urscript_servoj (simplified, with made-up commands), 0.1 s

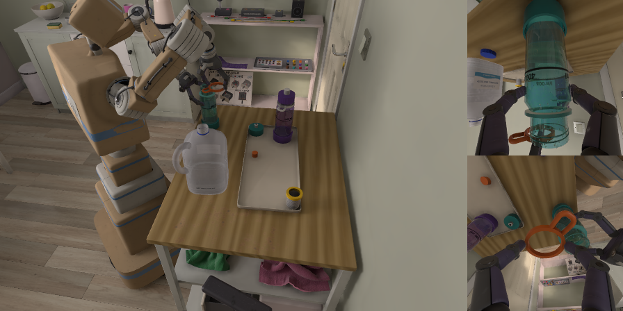R joints 149 33 -116 113 -69 32 55, 397 -224 246, 23 10 -97, -43 90 -1, 64, tips 0 -41 146, 0 40 146. L joints 111 4 -115 108 -14 -21 28, 390 -147 145, 30 -78 -54, 94 35 1, 65, tips 0 45 146, 0 -37 146. Torso joints 393. Base. Camera -199 -1179 847, 43 62 -66, 81 -59 -3
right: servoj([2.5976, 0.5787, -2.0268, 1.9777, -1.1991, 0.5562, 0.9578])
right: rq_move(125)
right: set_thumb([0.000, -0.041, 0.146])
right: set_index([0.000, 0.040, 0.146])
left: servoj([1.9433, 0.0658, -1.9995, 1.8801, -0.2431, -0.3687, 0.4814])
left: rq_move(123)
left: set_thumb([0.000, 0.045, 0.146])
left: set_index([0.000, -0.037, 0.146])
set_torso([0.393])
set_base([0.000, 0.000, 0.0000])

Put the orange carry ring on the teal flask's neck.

right: servoj([2.5356, 0.4855, -1.9326, 1.9558, -1.1569, 0.5553, 0.9432])
right: rq_move(156)
right: set_thumb([0.000, -0.035, 0.145])
right: set_index([0.000, 0.030, 0.145])
left: servoj([1.9424, 0.0649, -2.0001, 1.8812, -0.2451, -0.3690, 0.4837])
left: rq_move(153)
left: set_thumb([0.000, 0.008, 0.136])
left: set_index([0.000, 0.015, 0.123])
set_base([0.000, 0.000, -0.0001])
